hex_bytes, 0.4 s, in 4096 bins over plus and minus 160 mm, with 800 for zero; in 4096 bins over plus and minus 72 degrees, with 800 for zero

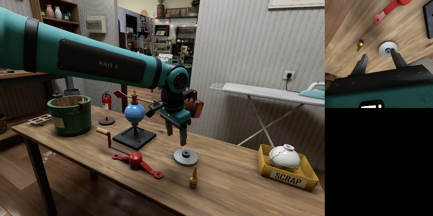R 67 302 492, 16 98 13, -57 -1 82, 65. Camera 471, 2 36 93, 100 -5 0

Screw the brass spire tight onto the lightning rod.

76A4C59AC81A8E78C5686
